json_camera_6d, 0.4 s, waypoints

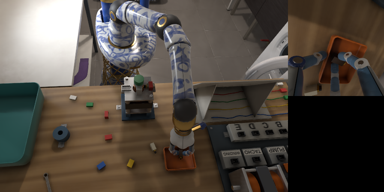R 147 222 764, 8 71 70, -10 71 -70, 24, tips 0 -31 147, 16 5 150, -13 4 150. Camera 789, 6 -52 -85
{"arm": {"position": [0.147, 0.222, 0.764], "rotation": [0.992, 0.009, -0.126, -0.095, 0.709, -0.699], "gripper": 0.024, "thumb": [0.000, -0.031, 0.147], "index": [0.016, 0.005, 0.150], "middle": [-0.013, 0.004, 0.150]}}

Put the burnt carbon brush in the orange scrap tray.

{"arm": {"position": [0.147, 0.223, 0.766], "rotation": [0.992, 0.008, -0.123, -0.092, 0.709, -0.699], "gripper": 0.031, "thumb": [0.000, -0.036, 0.147], "index": [0.019, 0.007, 0.149], "middle": [-0.016, 0.006, 0.149]}}
